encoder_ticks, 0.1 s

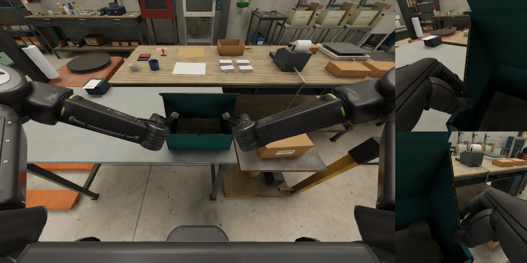R joints 113 36 -135 129 -152 79 -9, 525 -152 164, 53 32 -78, 64 -75 13, 4, tips 13 28 105, 20 49 106, 4 38 103, -9 36 47, -18 35 43. L joints 109 35 -131 128 29 -82 170, 526 135 164, 53 -32 -78, -64 -75 -13, 4, tips 14 -28 106, 21 -48 107, 5 -40 103, -8 -36 47, -19 -36 43. Torso joints 762. Base. Head 0 50. Camera 129 0 578, 64 0 -77, 0 -100 0
3329,2463,511,3514,319,2948,1950,4,13,28,105,20,49,106,4,38,103,-9,36,47,-18,35,43,3292,2445,562,3500,2381,1117,3984,4,14,-28,106,21,-48,107,5,-40,103,-8,-36,47,-19,-36,43,762,0,0,2048,2049,2616

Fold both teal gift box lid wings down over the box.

3328,2463,509,3509,318,2936,1943,0,10,37,102,19,41,103,4,38,103,-9,36,47,-18,35,43,3292,2447,561,3497,2376,1132,3974,0,9,-46,99,18,-36,103,5,-40,102,-8,-36,47,-18,-36,43,762,0,0,2048,2050,2616
